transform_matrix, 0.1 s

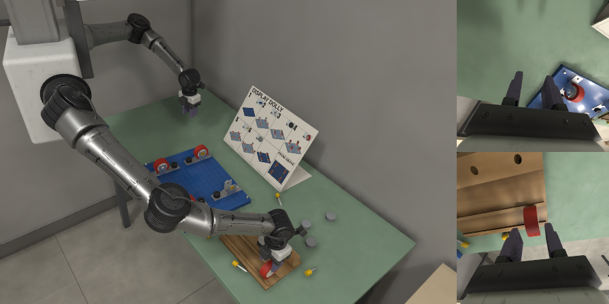R 527 -598 93, 0 0 -100, 27 -96 0, 42. L 509 210 149, 0 0 -100, 46 -89 0, 36. Base. Camera 114 -1117 1052, 32 70 -63, 93 -37 6
right matrix: 0.961 0.275 0.001 0.527 0.275 -0.961 0.000 -0.598 0.001 0.000 -1.000 0.093; gripper: 0.042
left matrix: 0.888 0.460 -0.001 0.509 0.460 -0.888 0.000 0.210 -0.001 0.000 -1.000 0.149; gripper: 0.036
base: 0.000 0.000 0.000

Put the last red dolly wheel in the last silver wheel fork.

right matrix: 0.962 0.275 0.001 0.527 0.275 -0.962 -0.001 -0.598 0.001 0.001 -1.000 0.076
